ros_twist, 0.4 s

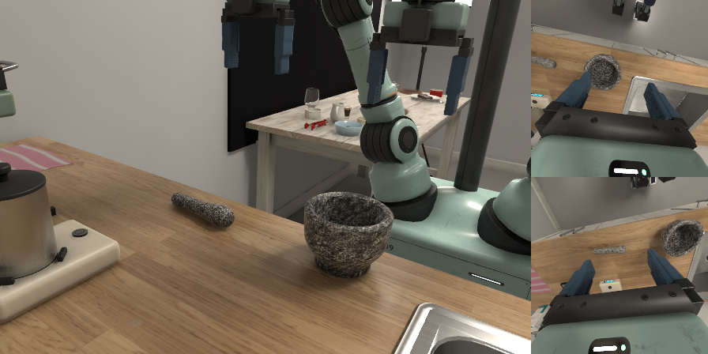R 296 -311 277, 0 0 -100, 0 100 0, 94. L 293 -48 252, 0 0 -100, 0 100 0, 94. Camera 874 101 351, -78 -52 -37, -56 82 4

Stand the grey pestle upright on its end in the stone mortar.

right_twist: {linear: {x: 0.014, y: -0.013, z: -0.028}, angular: {x: 0.04, y: -0.03, z: 0.24}}
right_gripper: {position: 0.066}
left_twist: {linear: {x: 0.000, y: 0.000, z: 0.000}, angular: {x: 0.00, y: 0.00, z: 0.00}}
left_gripper: {position: 0.094}
